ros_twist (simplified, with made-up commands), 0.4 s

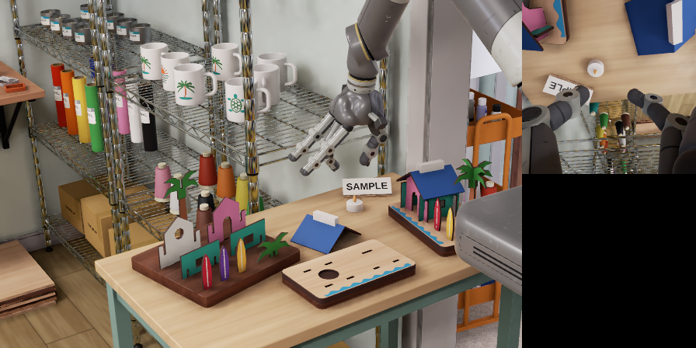R 675 10 136, 20 2 -98, 9 99 4, 52, tips 0 -39 175, 30 123 159, 0 36 178, -30 123 159. Camera -804 1005 837, 82 -43 -38, -48 -88 -4

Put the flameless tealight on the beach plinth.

twist: {linear: {x: 0.044, y: -0.060, z: -0.156}, angular: {x: -0.03, y: -0.25, z: -0.48}}
gripper: {position: 0.052}
thumb: {thumb_x: 0.000, thumb_y: 0.000, thumb_z: 0.000}
index: {index_x: 0.000, index_y: 0.000, index_z: 0.000}
middle: {middle_x: 0.000, middle_y: 0.000, middle_z: 0.000}
ring: {ring_x: 0.000, ring_y: 0.000, ring_z: 0.000}
